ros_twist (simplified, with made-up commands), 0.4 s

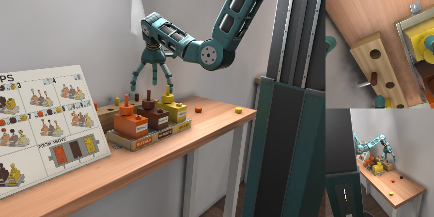R 185 -415 130, 1 0 -100, 55 83 1, 141, tips 0 -78 153, 69 40 152, -68 39 153. Base. Camera 705 587 397, -47 -83 -30, -88 48 4

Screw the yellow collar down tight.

twist: {linear: {x: 0.000, y: 0.075, z: 0.003}, angular: {x: 0.00, y: 0.00, z: 0.00}}
gripper: {position: 0.140}
thumb: {thumb_x: 0.000, thumb_y: 0.000, thumb_z: 0.000}
index: {index_x: 0.000, index_y: 0.000, index_z: 0.000}
middle: {middle_x: 0.000, middle_y: 0.000, middle_z: 0.000}
cmd_vel: {linear: {x: 0.000, y: 0.000}, angular: {z: 0.000}}
